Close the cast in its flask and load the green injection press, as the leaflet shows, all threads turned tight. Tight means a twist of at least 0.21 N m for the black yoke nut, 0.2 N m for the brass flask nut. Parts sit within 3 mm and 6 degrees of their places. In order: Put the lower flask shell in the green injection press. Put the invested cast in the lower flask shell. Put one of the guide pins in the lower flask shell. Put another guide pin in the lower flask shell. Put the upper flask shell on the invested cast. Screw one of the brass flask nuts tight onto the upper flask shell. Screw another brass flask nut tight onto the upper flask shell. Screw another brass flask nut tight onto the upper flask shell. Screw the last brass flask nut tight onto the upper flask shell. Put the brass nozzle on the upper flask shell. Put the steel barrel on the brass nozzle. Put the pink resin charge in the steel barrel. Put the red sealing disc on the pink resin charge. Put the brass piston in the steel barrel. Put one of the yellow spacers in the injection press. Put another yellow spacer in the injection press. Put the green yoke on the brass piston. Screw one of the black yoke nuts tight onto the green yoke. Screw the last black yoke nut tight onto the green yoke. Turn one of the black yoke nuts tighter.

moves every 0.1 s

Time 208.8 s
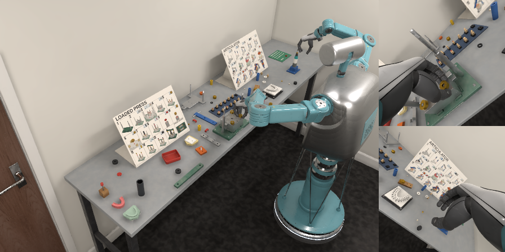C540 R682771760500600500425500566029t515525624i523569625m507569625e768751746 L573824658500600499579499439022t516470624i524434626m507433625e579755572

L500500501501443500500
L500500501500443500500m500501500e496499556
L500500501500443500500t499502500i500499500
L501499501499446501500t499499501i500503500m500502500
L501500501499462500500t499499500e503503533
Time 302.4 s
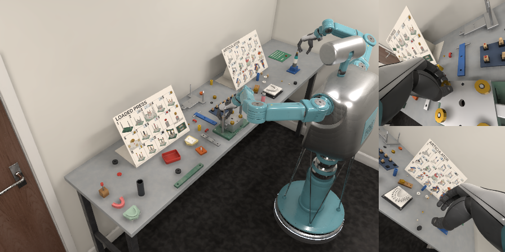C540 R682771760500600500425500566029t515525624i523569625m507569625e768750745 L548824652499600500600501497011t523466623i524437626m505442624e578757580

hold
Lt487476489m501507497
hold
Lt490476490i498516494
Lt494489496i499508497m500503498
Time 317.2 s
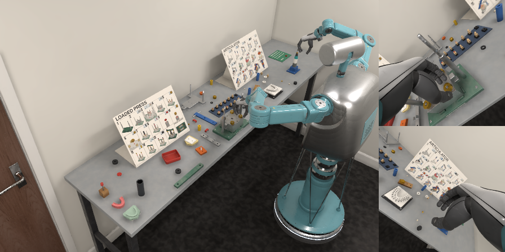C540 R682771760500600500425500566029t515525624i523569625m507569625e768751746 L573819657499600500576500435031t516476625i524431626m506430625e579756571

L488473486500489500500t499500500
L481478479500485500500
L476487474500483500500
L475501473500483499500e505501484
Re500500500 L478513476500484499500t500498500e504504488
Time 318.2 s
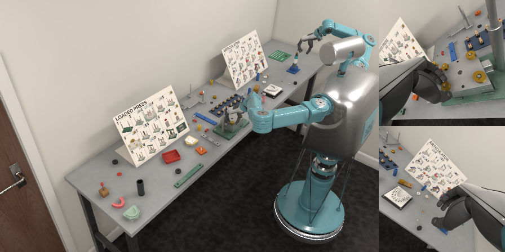C540 R682772760500600500425500566029t515525624i523569625m507569625e768750746 L560824642500600500595500470029t515475625i523431625m506431625e582757563

hold
hold
Lt500499500i500499500m500501500
L501499501500502500500t500494500i500505500m500506500
L502499501500504500500i500511500m500511500
L501499501500510500500t500494500m500505500
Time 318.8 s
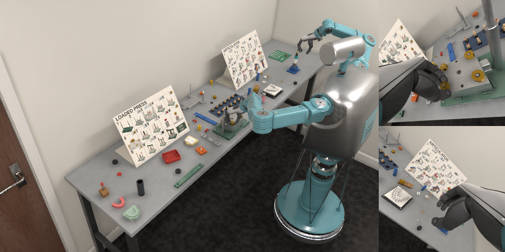C540 R682771760500600500425500566029t515525624i523569625m507569625e768750746 L560824643500600500594500466018t515470625i524437626m506437626e582758563

L501500500500515500500t500495500i500499500m500500499
L501500499500517500500t500494498i499503499m500505498
L501500499500517500500t501482494i498510497m500512496
L500500500500518500500t502477491i498515495m500516494
L500500499500518500500t501476491i498515495
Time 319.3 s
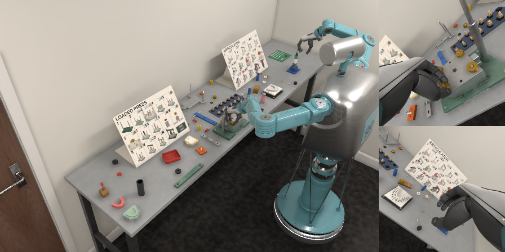C540 R682771760500600500425500566029t515525624i523569625m507569625e768750746 L560824643500600500579500438014t517467624i524439625m506438626e585758556

L500499499500517500500t501474489i498515495m499515493
L500499499500517499500t500472487i497516494m499516492
L500500499500518499500
L500500499500518500500t499473488m500515493
L500500499500518500500t498474489
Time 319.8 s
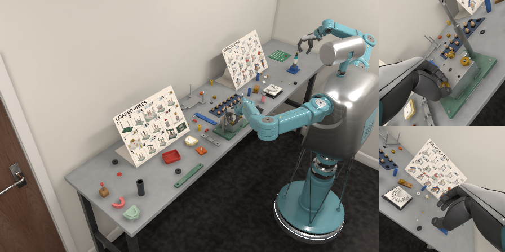C540 R682771760500600500425500566029t515525624i523569625m507569625e768750746 L560824642500600500556500417013t519467624i523438626m506439625e587759553

L499500499499518500500
L499500499499518500500t496475489i498515494m499514494
L500500499500518500500
L500500499500518500500t493476490m499511495
L500500499499518500500i498515495e497496505
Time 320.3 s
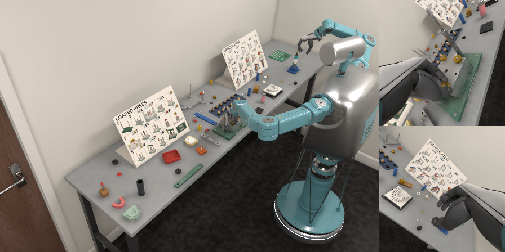C540 R682771760500600500425500566029t515525624i523569625m507569625e768750746 L559824642500600500527500404013t521467624i524437626m506440625e587759552

L500499500499518500500t492476490
L499499499500517500500t491476490
L498500499500513500500
L498499499500509500500
L498499500499507500500t489478491i498512496m501512495
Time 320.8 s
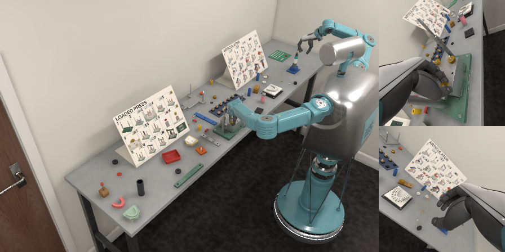C540 R682771760500600500425500566029t515525624i523569625m507569625e768751746 L560824642500600500504500400012t522466624i524439625m505439625e586758554

L498500500499506500500
L498499500500506500500t487478491m501511495
L499500500500507500500
L500500500500507500500t495481493i497511496m500508497
L500500500500506500500t496480492m500509496
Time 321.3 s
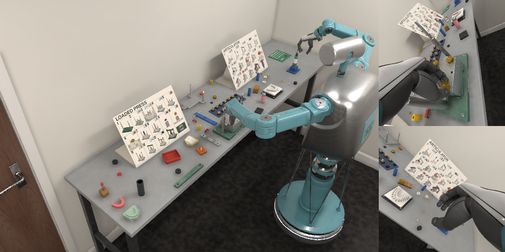C540 R682771760500600500425500566029t515525624i523569625m507569625e768751746 L559824642500600500494500400013t511467624i525438626m506440625e585759556

L500500500499506500500m500508496
L501500500499506500500t505485495i497512496m500507497
L501499500500506500500t508487496i497513495
L501499500500507500500t509485495
L501500500500511500500
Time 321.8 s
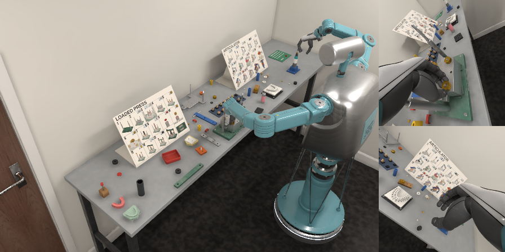C540 R682771760500600500425500566029t515525624i523569625m507569625e768751746 L559824643500600500482500402009t508464623i525438626m507442625e584759558

L501499500500514500500
L502499500500511500500t508484495i497514495
hold
Lt508483494i496515495m499504498
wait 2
L500500500500500500500t509483494m500503498
hold
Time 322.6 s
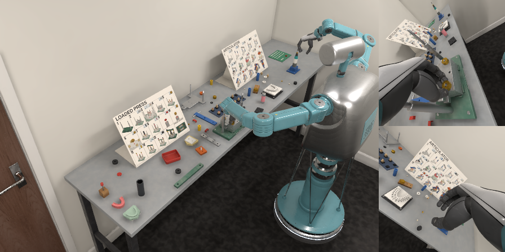C540 R682771760500600500425500566029t515525624i523569625m507569625e768751746 L558824643500600500470500405010t510465623i524437626m506443624e583760560

hold
hold
L500500500t510483494i497516494m500502499
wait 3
Lt508487496i498512496m500501500
Lt502496499i500504499
Lt500501500i500499500m500499500
Lt500501500i500499500m500498500
Lt501502500i499498500
Lt501502500i499498500m500497500
Lt502507500i499494499m500491500
Lt503507501m500488501
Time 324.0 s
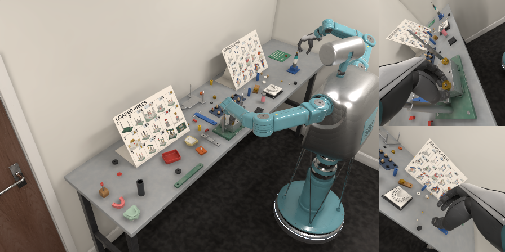C540 R682771760500600500425500566029t515525624i523569625m507569625e768751746 L558824643500600500470500405023t512472623i523431626m506436624e583760561

Li501498500m501491501
Lt502503501m501497501
hold
Lt501500500
Lt501500500
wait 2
L502500499t500499500i500502500
L504500499499497499500m500501500
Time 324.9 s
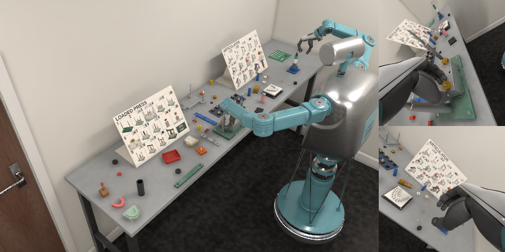C540 R682771760500600500425500566029t515525624i523569625m507569625e768751746 L559824643500600500470500405030t515476624i524431626m507431625e583760560

L503500499499483499500
L501500499499468500500t500499500
L501500499500461501500
L502500500501461500500
L502500501501462500500
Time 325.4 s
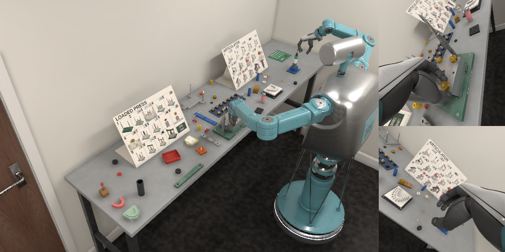C540 R682771760500600500425500566029t515525624i523569625m507569625e768751746 L560824642500600499521499402027t515474624i524432626m507432625e586759553

L501500501500461500500
L500500501500459500500e498507504
L499500501501456500500i500500499
L499500501501452500500e490509521
L499499501500451501500i500499500
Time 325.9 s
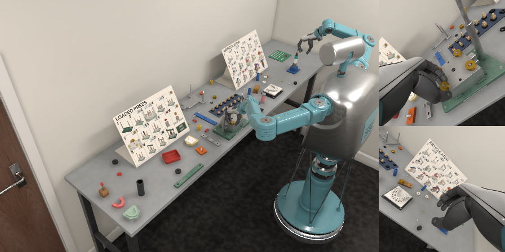C540 R682771760500600500425500566029t515525624i523569625m507569625e768751746 L560824643501600500583499444027t515474624i524433625m507432625e585762556

L499500501500467501500
hold
hold
L500500499
L500500500500500500500
hold
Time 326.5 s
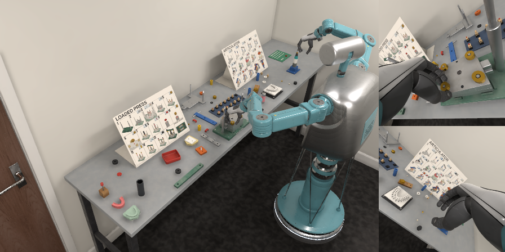C540 R682771760500600500425500566029t515525624i523569625m507569625e768751746 L560824643500600500595500470028t515474625i524432625m507432625e582763562

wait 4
L501500499
hold
hold
hold
L499501500500502499500t500495500i500505500m500505500
L499501501500504499500m500510500
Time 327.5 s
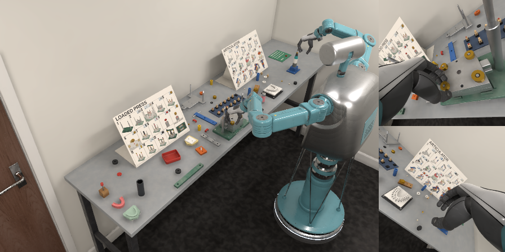C540 R682771760500600500425500566029t515525624i523569625m507569625e768751746 L560824643500600500595500469026t515473625i524433626m507433625e582763562

L500500500500510500500t500495500i500506500m500505500
L500500500500515500500t500495500i500506500m500501500
L500500499500517500500t500499500i500504500m500502500
L500501499500517500500t501485495i498507497m499509496
L500501500500517500500t503473489i497513494m499515493
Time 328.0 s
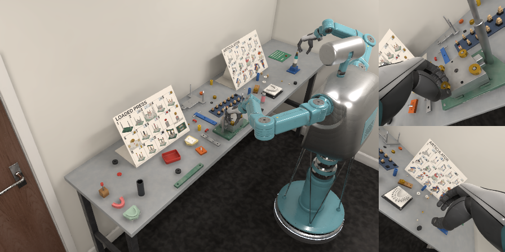C540 R682771760500600500425500566029t515525624i523569625m507569625e768751746 L560824642500600500585500447016t515469625i524437626m506438626e584763557

L500501500500518500500t504467485i497517493m499517492
L500500499500518500500t502475490i498514495m499512495
L500500500500518500500t500477491i498513496m500511495
L500500500500517500500t499478492
L500500500500517500500t498477491
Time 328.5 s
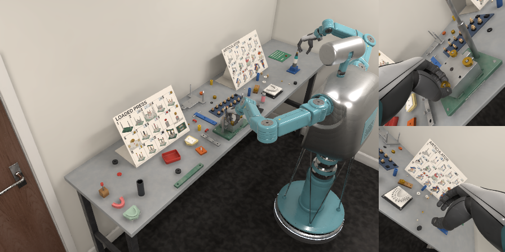C540 R682771760500600500425500566029t515525624i523569625m507569625e768751746 L559824642500600500564500423013t519467624i525438625m506440625e587763552

L500500500500518499500t497475490i497515495m499511495
L500500500500518499500t496473488i497516494
L501500500500513500500t495473488m500511495
L501500500500509500500t493474489m501509496
L501500501500507500500t492475489
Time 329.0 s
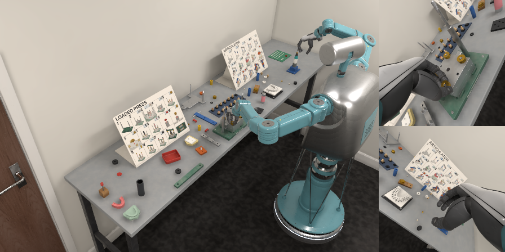C540 R682771760500600500425500566029t515525624i523569625m507569625e768751746 L559824642500600500543500410011t522466624i525437625m505443624e587763551

L501500501499507500500
L501500501499507500500t490476490i497515494m500507496
L500500500500499500500t489477490
Lt488477490
Lt487477490i497515495m501506497
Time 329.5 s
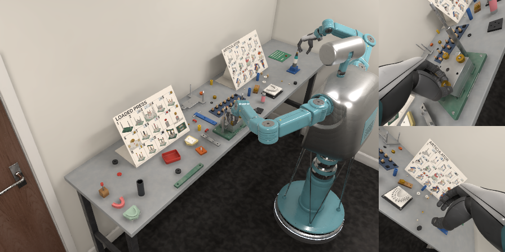C540 R682771760500600500425500566029t515525624i523569625m507569625e768751746 L559824642500600500540500408012t522466624i525437625m505443624e587763551

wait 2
Lt492483494i498511497m500505498
Lt497495498i499503499m500502499
Lt500501500i500499500m500499500
Li500499500
Lt499501500i500498500m500498500
Lt499502500i500498500m500497500
Lt498506500i500494500m500491500
